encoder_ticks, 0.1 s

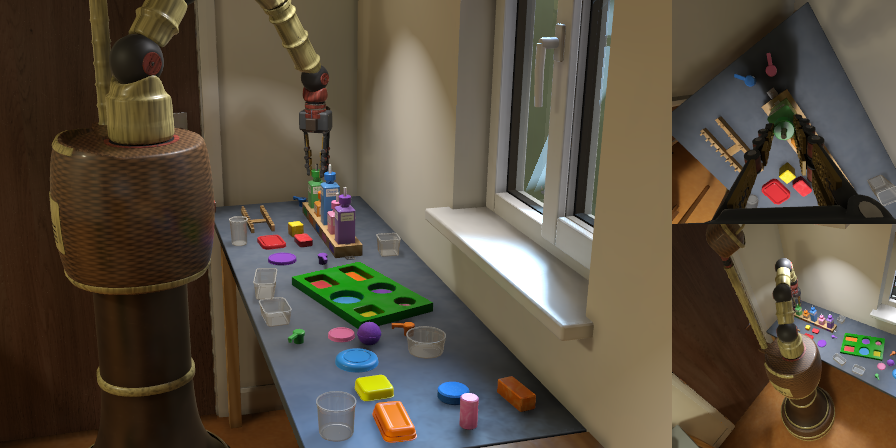R joints -29 38 35 72 0 34 158, 592 314 929, 1 0 -100, 79 -62 1, 31. Torso joints 394. Camera -248 -2188 1633, 32 89 -32, 94 -34 0
1715,2485,2442,2869,2044,2437,3841,31,394

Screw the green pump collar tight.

1715,2482,2444,2872,2049,2431,3910,46,394
